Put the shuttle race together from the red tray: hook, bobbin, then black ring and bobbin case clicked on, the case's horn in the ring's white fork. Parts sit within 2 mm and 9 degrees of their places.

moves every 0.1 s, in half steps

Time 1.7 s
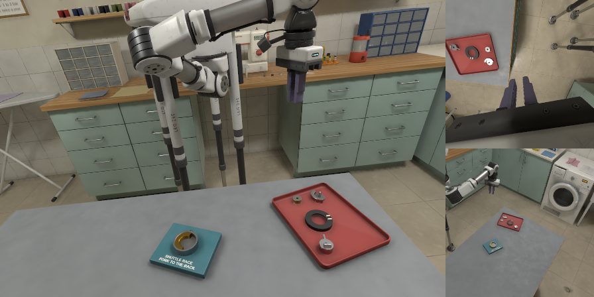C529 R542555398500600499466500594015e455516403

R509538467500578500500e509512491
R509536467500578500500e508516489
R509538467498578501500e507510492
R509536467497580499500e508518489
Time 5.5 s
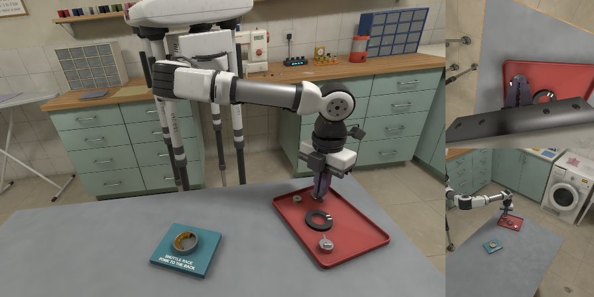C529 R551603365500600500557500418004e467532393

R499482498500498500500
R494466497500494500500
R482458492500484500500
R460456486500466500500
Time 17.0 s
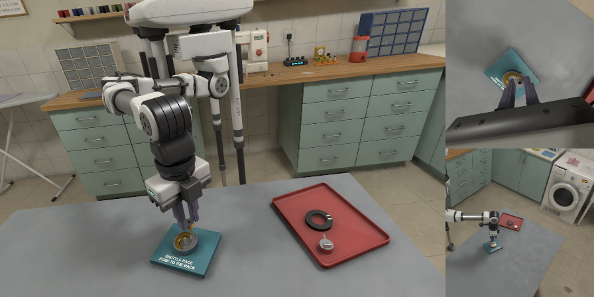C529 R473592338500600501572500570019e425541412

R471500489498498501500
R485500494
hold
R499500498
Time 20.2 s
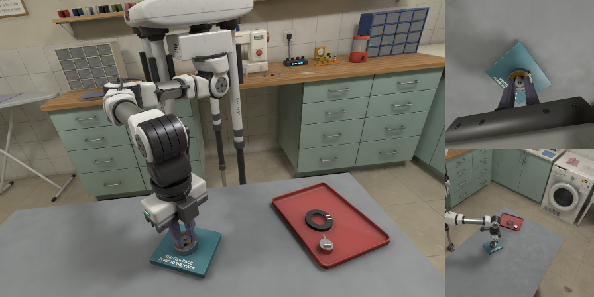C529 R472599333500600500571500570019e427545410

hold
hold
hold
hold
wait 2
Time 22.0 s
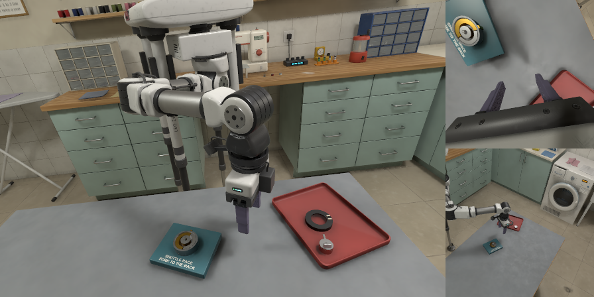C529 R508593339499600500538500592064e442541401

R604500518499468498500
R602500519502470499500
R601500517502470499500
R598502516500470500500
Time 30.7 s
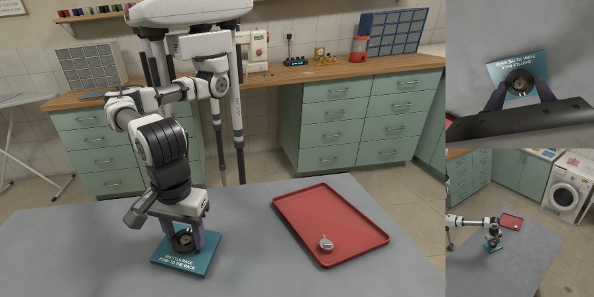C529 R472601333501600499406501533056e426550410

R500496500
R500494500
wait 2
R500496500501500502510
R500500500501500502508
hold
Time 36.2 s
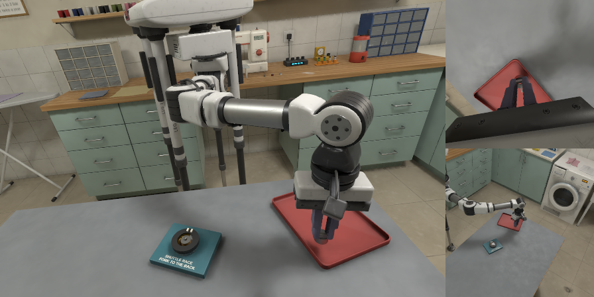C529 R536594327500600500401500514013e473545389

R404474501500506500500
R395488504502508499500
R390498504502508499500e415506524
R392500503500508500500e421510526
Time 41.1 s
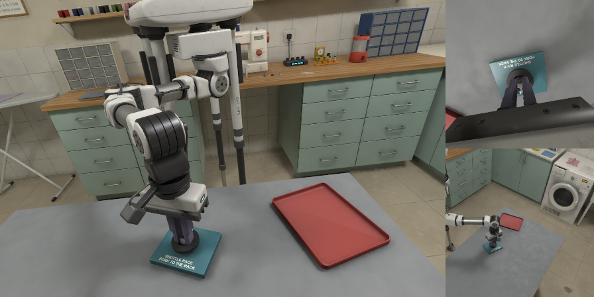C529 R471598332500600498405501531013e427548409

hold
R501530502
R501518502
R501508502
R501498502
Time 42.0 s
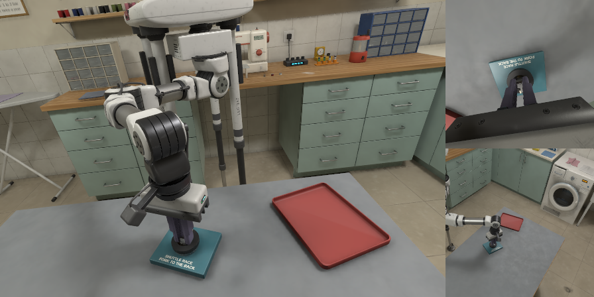C529 R471597332499600500405499530013e428548409

R500494500
hold
R500494500499500498510
R502496499499500498507
R502500499
hold
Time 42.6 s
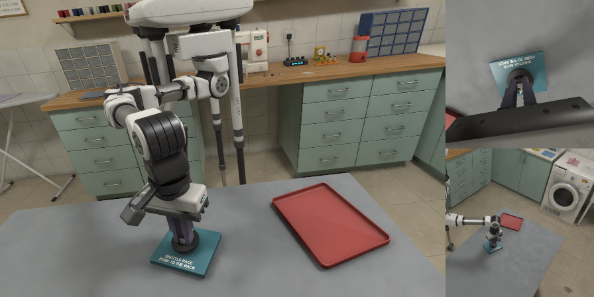C529 R471597332500600500405500530013e427548409

hold
R500498500
R500490500500500500540
R500472500500500500540
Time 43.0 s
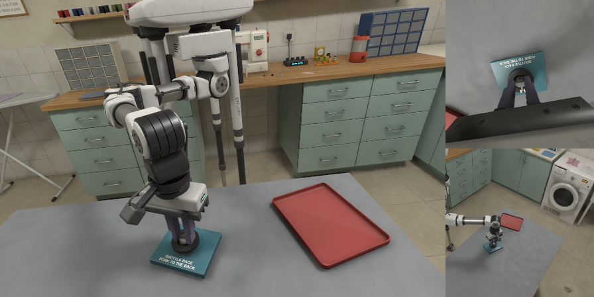C529 R472596332500600499405500530020e427547409

R500454500500500500540
R498436501500500500540
R500426500500500500540
R501426502500500500538
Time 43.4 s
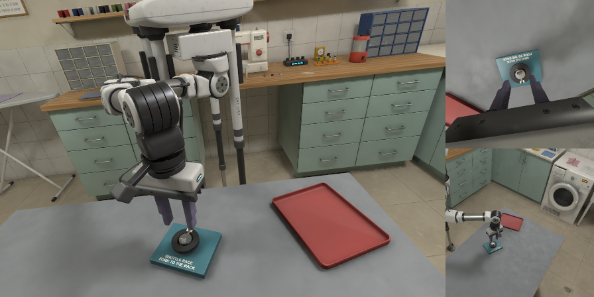C529 R472584332500600499405500530047e429541409

R500432500e514448504
R498448501e512452505
R500464500
R500482500
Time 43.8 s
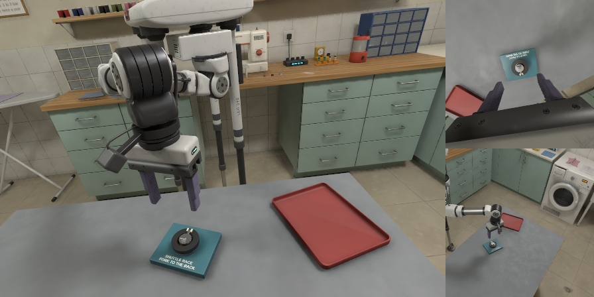C529 R472573332500600499405500530071e431533410

hold
hold
hold
hold
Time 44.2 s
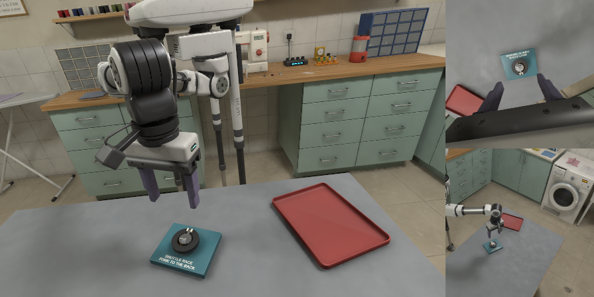C529 R471572332500600500405500530071e431533410

hold
hold
hold
hold
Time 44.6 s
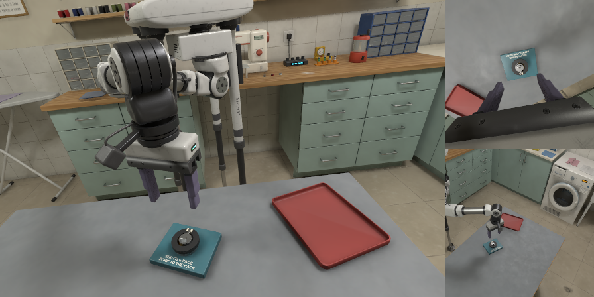C529 R471572332500600500405500530071e431533410

done
